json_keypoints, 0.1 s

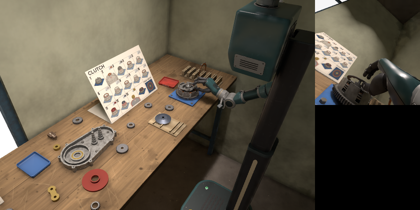R 366 -239 92, 93 3 -36, 36 2 93, 15, tips 15 32 125, 24 62 126, 7 62 125, -10 41 58, -22 41 53. Base. Camera -135 881 861, 45 -65 -61, -81 -58 2
{"arm": {"points": [253.7, -242.7, 135.5, 359.3, -239.2, 76.0, 371.8, -238.4, 108.4], "thumb": [15.2, 31.7, 124.7], "index": [24.2, 61.5, 125.9], "middle": [6.6, 61.5, 125.4], "ring": [-9.8, 41.3, 58.4], "little": [-22.1, 40.7, 52.9]}, "base": [0.0, 0.0, 0.000]}

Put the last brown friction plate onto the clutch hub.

{"arm": {"points": [253.6, -243.3, 146.4, 351.1, -240.1, 73.2, 370.5, -239.0, 112.0], "thumb": [15.1, 27.5, 123.8], "index": [24.2, 66.2, 125.3], "middle": [6.6, 65.8, 124.8], "ring": [-9.8, 40.7, 63.5], "little": [-21.0, 39.3, 57.3]}}
